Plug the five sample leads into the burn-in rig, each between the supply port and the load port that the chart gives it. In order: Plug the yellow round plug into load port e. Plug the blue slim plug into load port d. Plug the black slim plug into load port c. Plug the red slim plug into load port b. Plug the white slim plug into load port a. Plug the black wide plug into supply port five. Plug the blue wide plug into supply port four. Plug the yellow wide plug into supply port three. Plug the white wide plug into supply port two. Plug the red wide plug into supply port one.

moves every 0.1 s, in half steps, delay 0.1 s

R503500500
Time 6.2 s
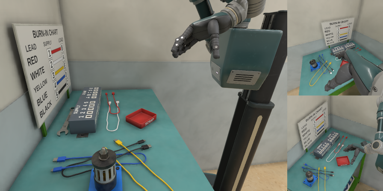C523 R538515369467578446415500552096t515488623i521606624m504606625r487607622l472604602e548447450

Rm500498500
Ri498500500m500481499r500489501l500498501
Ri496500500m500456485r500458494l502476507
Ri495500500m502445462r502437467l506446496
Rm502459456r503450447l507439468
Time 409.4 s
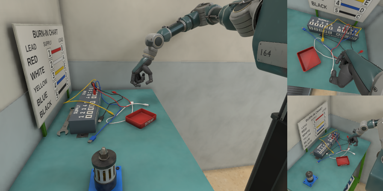C523 R507566437532589468407536506012t517528606i517566608m506543574r490540566l479539559e582481486

R498498496497462497500
R500498497496462499500
R503500497497462500500
R503500497497460500500
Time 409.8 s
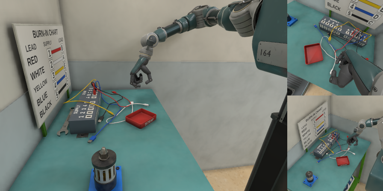C523 R507566437542588478410537477012t517528606i517566608m506543574r490540566l479539559e578484485

R501498496497460500500
R500498497497462500500
R500498497496462502500
R500500497496462502500
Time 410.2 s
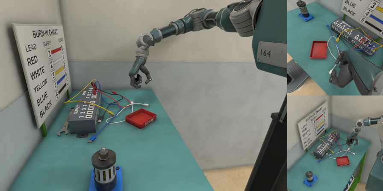C523 R507566438547588487419536454012t517528606i517566608m506543574r490540566l479539559e575487485

R501500496495462503500
R501498496495462503500
R503498497493462502500
R501500498492462504500
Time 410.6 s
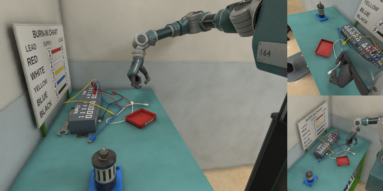C523 R506566438547588497434533432012t517528606i517566608m506543574r490540566l479539559e571491484

R500502497490462502500
R501502496490462502500
R503504497490464502500
R503506497490464502500e472516490
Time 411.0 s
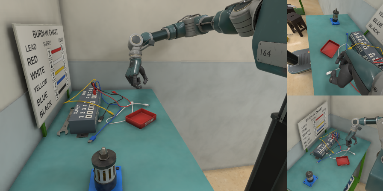C523 R506567438546589503456526414012t517528606i517566608m506543574r490540566l479539559e567496482

R503510497489464501500
R501510496489462501500
R503514497490462499500
R503516497488464498500
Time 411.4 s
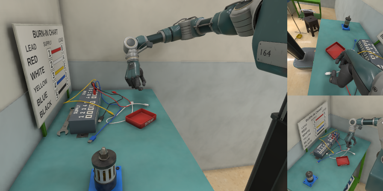C523 R506569438544589508480518404012t517528606i517566608m506543574r490540566l479539559e562499480

R503522497487464497500
R503524497487464497500
R504528495488464498500
R504532495490464497500
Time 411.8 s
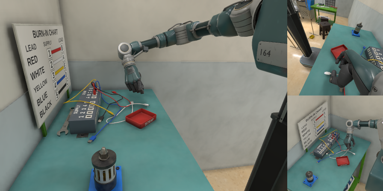C523 R506574438544589510507508401012t517528606i517566608m506543574r490540566l479539559e555505476

R504538495488466495500
R503540497491470495500
R503544497495482496500
R503542497
